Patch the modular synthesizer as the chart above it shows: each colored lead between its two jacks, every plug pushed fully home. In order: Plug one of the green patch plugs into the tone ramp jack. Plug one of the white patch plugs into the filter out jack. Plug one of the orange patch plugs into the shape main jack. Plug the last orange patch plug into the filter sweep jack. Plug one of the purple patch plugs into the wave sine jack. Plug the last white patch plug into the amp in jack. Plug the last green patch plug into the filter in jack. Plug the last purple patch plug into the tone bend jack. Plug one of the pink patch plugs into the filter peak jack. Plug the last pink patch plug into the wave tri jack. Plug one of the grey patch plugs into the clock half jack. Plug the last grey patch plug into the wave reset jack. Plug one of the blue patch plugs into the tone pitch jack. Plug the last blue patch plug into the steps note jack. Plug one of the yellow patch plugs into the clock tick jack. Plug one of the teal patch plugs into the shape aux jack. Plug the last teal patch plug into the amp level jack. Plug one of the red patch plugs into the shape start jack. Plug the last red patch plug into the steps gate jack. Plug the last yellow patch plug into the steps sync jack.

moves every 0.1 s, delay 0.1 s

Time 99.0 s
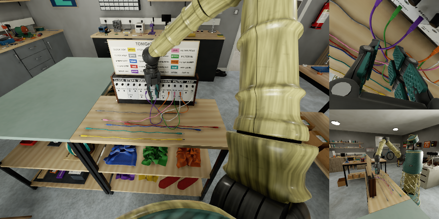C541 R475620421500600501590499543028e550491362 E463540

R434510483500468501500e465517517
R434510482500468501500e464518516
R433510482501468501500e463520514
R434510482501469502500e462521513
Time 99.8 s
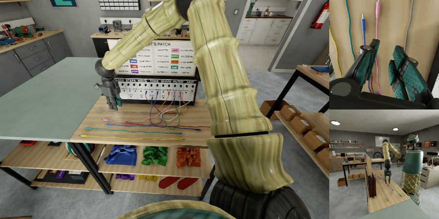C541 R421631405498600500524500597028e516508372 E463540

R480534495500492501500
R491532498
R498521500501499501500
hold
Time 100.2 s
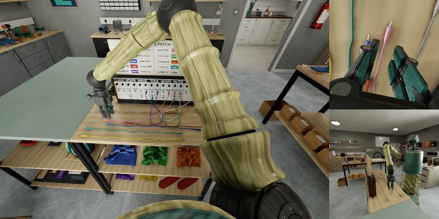C541 R413644403498600500514500599028e508515374 E463540

R500501500500500501500
hold
hold
hold
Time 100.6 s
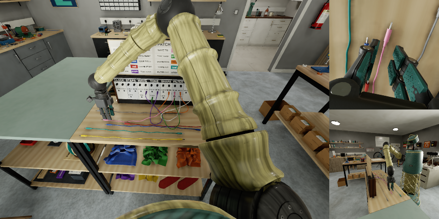C541 R413645403497600500514500599028e508516375 E463540

R500507499500500500494e500505503
R500515498e497509504
R500519499e495509503
R500515500e495507502
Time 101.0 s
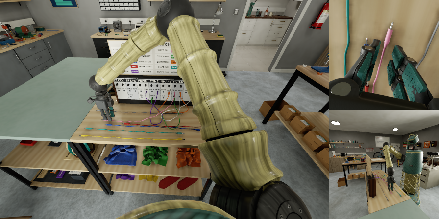C541 R413649403497600500514500599022e507518376 E463540

R500510500e497506502
R500506500e498503501
Re499502501
hold
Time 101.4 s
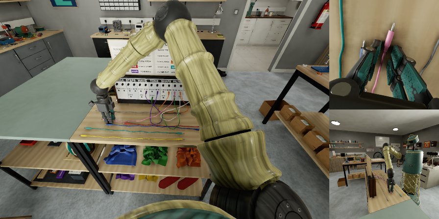C541 R413653403497600500514500599022e506520377 E463540

hold
R500503500501500500490
R500503500501500500490
R500503500500500501478
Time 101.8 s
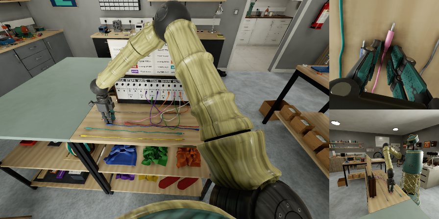C541 R413653403498600500514500599018e505520376 E463540

hold
hold
hold
R501493500
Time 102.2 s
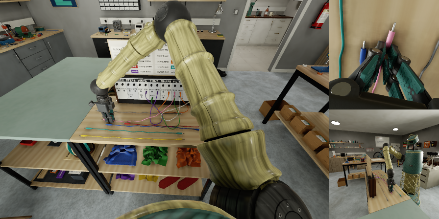C541 R413653403497600500514500599008e506520377 E463540

R504478501500502500500
R510465502500508500500
R516461504500516500500e519474490
R521465508500524500500e521473488
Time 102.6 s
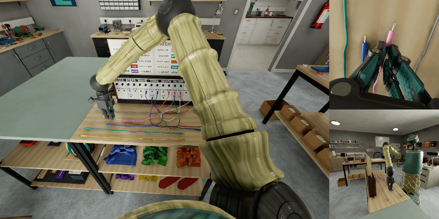C541 R416643404496600501522500597008e512511373 E463540

R527471512500529501500e520473487
R532476515500532501500e519473486
R536479517500534500500e518475486
R538482518500535500500e516477485
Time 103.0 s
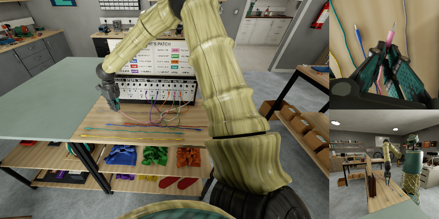C541 R428631410496600503562501578008e520500368 E463540

R539484520501535500500e514478485
R538486519501534500500e511481485
R535489518501532500500e507484487
R531495518501529499500
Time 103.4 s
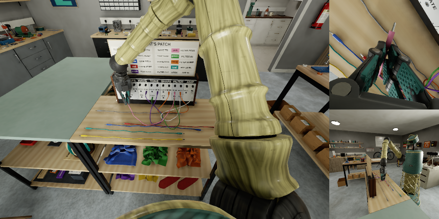C541 R445624418497600505593501537008e526492362 E463540

R527503517500525499500
R521514516500521500500
R516523515501516500500
R511529513501511499500
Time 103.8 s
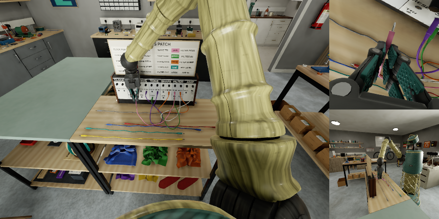C541 R455627426499600506600501503008e524492362 E463540

R505530510e490517513
R501524506500502500500
R500512503
R500502501
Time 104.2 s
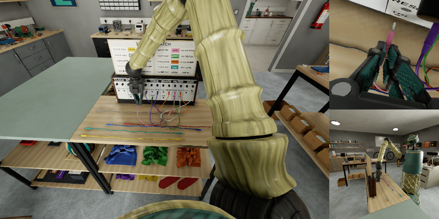C541 R458639429501600506600500495008e521498366 E463540

hold
hold
hold
hold
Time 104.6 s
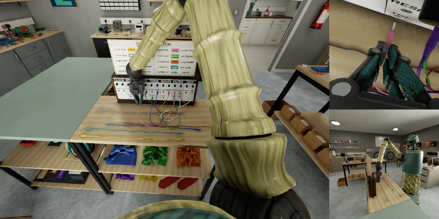C541 R458639430500600507600500495008e521498366 E463540

R500500502
R501501504
R501502505
R501501506
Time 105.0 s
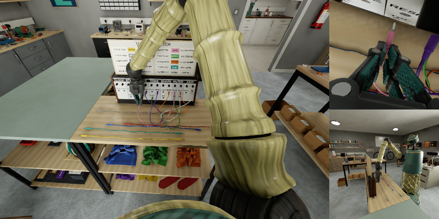C541 R458639431500600507600500495008e521499367 E463540

R500499506
R500498506
R500499505
R500499503501500500500
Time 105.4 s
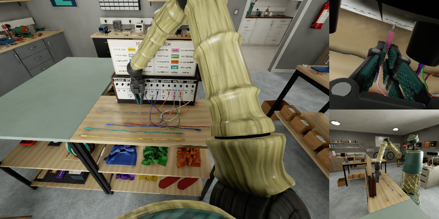C541 R458639433500600506600500495008e522500368 E463540

hold
hold
R500500504
R500500507
R501500509
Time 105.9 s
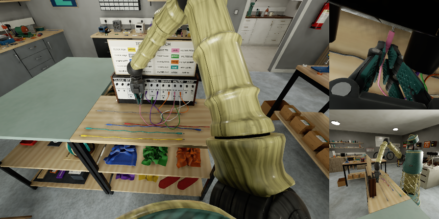C541 R458639434500600506600500495008e521501368 E463540

R501500510
hold
hold
hold
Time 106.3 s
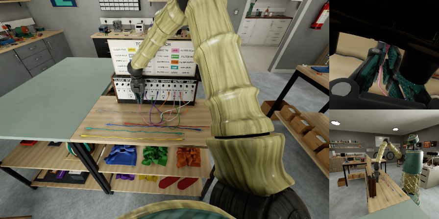C541 R458639435500600506600500495008e522501369 E463540

R500501506
hold
R501501507
R501501508
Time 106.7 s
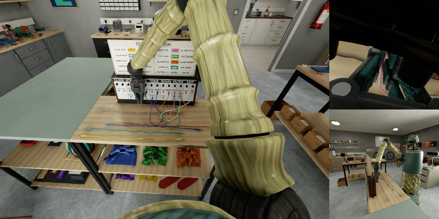C541 R458639436500600506600500495008e522501369 E463540

R501501508
hold
hold
R501501504502500500520
R500498500
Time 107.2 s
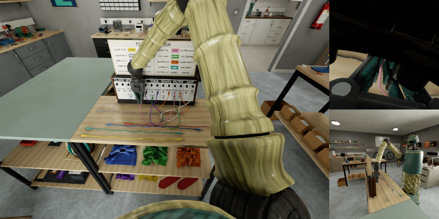C541 R458639436500600506600500495010e522501369 E463540

R499484496
R496468491501499500500
R490462490500496500500e509483488
R483469490499491500500e507490493
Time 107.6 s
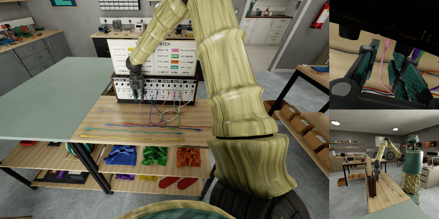C541 R456628434500600507600500498028e524495365 E463540

R475482493499485500500e501499499
R468492495499479500500e495507505
R461500495499472499500e491517512
R456507495499467499500e488524517
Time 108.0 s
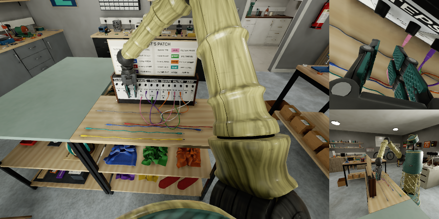C541 R443624431499600505596500528028e522498366 E463540

R454512496499465499500e484529518
R453513497499464500500
R453513496499463500500
R453512496499463499500
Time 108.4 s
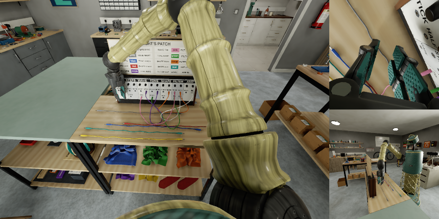C541 R423629429498600502568500574028e513510373 E463540

R453513496499463499500
R453515496500464499500
R454518496500467499500e468535507
R457521496500473499500e467535505
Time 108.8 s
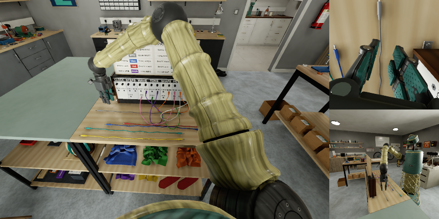C541 R403635427500600500521500598028e500525377 E463540

R467524497500483500500e473529503
R480524498501492500500e481521501
R492516499
R498506500
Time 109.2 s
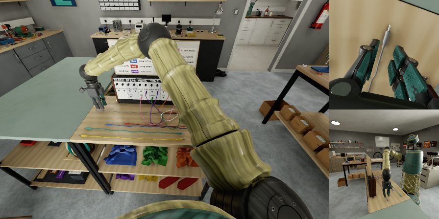C541 R393645426501600500505500600028e490535377 E463540

hold
hold
R500508499500499501494
R500516498
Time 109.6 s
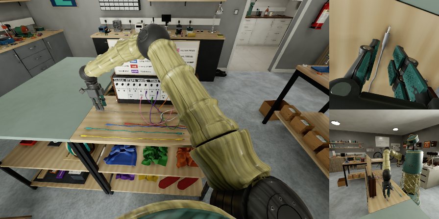C541 R393646426500600500504500600028e490535378 E463540

R500519499
R500515500
R500510499
R500506499
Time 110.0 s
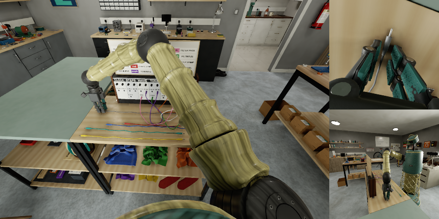C541 R393653426500600500504500600022e489539378 E463540

hold
hold
R500503500500500500478
hold
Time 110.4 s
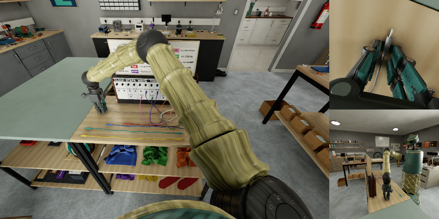C541 R393653426500600500504500600020e489539378 E463540

hold
hold
R500491500
R500473500
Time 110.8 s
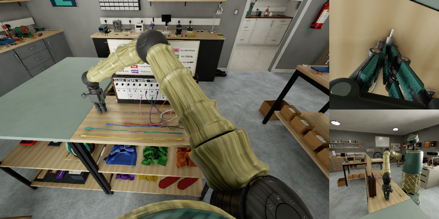C541 R393652426500600500504500600008e489538378 E463540

R500452500500501500500e509476495
R501437500500503500500e512470493
R502432501500506500500e511468491
R502432502500508500500e509468489
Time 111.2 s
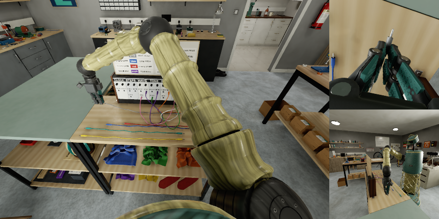C541 R393628426499600500509500600008e494526375 E463540

R502433502499510499500e507471487
R502432503499512499500e505472486
R503432503500514500500e504473486
R503432503500515500500e503475485
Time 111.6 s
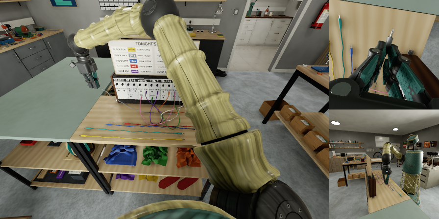C541 R395599428500600500526500597008e497513369 E463540

R503433503500515500500e500478485
R502433504500516500500e497480485
R503433503500516499500e495482485
R503433503500515499500
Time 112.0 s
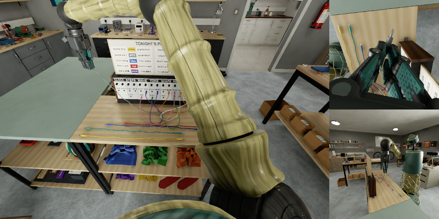C541 R396570429500600500548500588008e497504363 E463540

R503433503500515500500
R503433504500516500500
R504435504500516500500
R503437503500515500500
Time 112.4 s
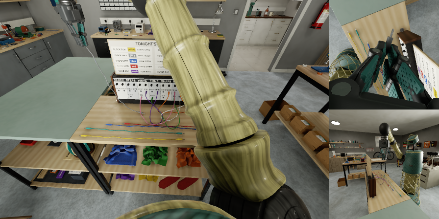C541 R397541431499600500567500575008e491500356 E463540

R507446502500513499500
R513460501500511499500
R521482499500509500500e519487500
R531505497500509500500
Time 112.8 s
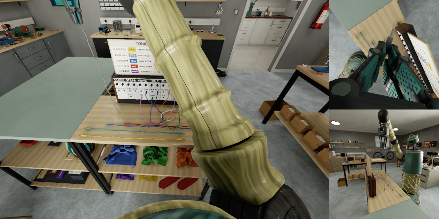C541 R403524431500600500578500562008e490497354 E463540

R538524495500511500500
R541537493500513500500
R542546491499514500500
R542550491499515500500e553485500
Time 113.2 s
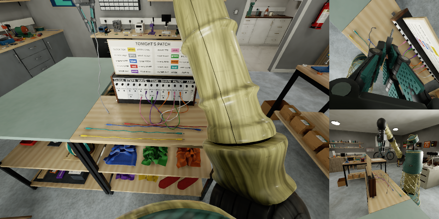C541 R420539429500600501589500547008e514486353 E463540

R539553492499516500500e545491501
R530557494500515500500e531497503
R519562497500515500500
R506565500500515500500
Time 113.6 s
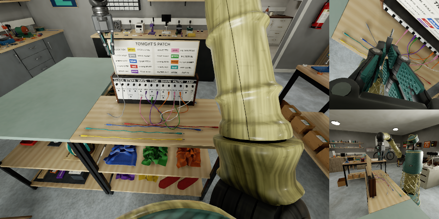C541 R433563426500600500597500525008e528484354 E463540

R499566502500515500500
R495566502500514500500e484516513
R493566502500512500500e483519515
R493566503500509500500e481521516
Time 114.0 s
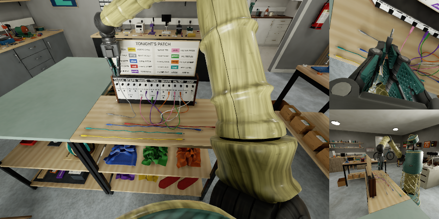C541 R432592427500600500600500504008e521490360 E463540

R493565504500507501500e480522516
R494561506500505501500e481525516
R496554509501503500500e484526516
R498542512501502500500
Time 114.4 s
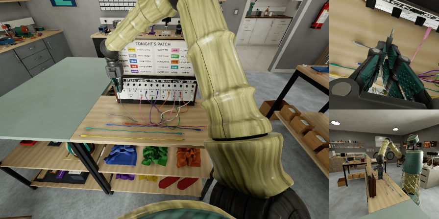C541 R430619430500600500600500496008e513501367 E463540

R499529512
R500514507
R500504502
hold
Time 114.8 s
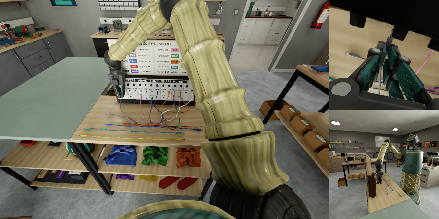C541 R429627433500600500600500495008e511506370 E463540

hold
hold
hold
hold
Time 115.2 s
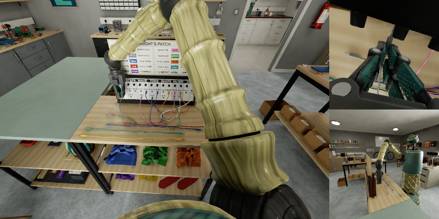C541 R429627433500600500600500495008e511506370 E463540

hold
hold
hold
hold
